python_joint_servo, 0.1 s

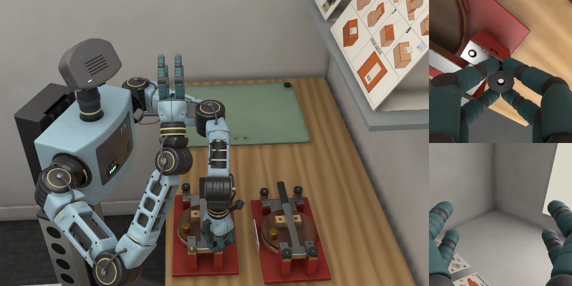R joints 65 28 -26 112 0 29 119, 350 -69 680, -26 60 76, 29 -70 66, 99, tips 19 -58 131, 19 58 131, -19 58 131, -19 -58 131. L joints 90 -4 -91 67 91 -89 -140, 470 -88 123, -1 0 -100, 86 -52 -1, 2, tips 19 9 130, 19 -9 130, -19 -8 130, -19 9 130. Torso joints 731. Base. Camera 806 -1008 1282, -27 73 -63, 94 35 0
right.servo_j([1.136, 0.484, -0.446, 1.950, -0.008, 0.498, 2.085])
right.gripper.move(0.099)
right.move_thumb(0.019, -0.058, 0.131)
right.move_index(0.019, 0.058, 0.131)
right.move_middle(-0.019, 0.058, 0.131)
right.move_ring(-0.019, -0.058, 0.131)
left.servo_j([1.578, -0.062, -1.595, 1.176, 1.588, -1.553, -2.449])
left.gripper.move(0.002)
left.move_thumb(0.019, 0.009, 0.130)
left.move_index(0.019, -0.009, 0.130)
left.move_middle(-0.019, -0.008, 0.130)
left.move_ring(-0.019, 0.009, 0.130)
torso.move(0.731)
base.move(0.000, 0.000, 0.000)

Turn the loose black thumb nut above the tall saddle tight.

right.servo_j([1.132, 0.485, -0.445, 1.952, -0.008, 0.500, 2.083])
right.gripper.move(0.100)
right.move_middle(-0.019, 0.057, 0.131)
left.servo_j([1.572, -0.067, -1.589, 1.165, 1.580, -1.558, -2.664])
left.gripper.move(0.014)
left.move_thumb(0.018, 0.016, 0.131)
left.move_index(0.019, -0.016, 0.131)
left.move_middle(-0.019, -0.016, 0.131)
left.move_ring(-0.019, 0.016, 0.131)
torso.move(0.732)
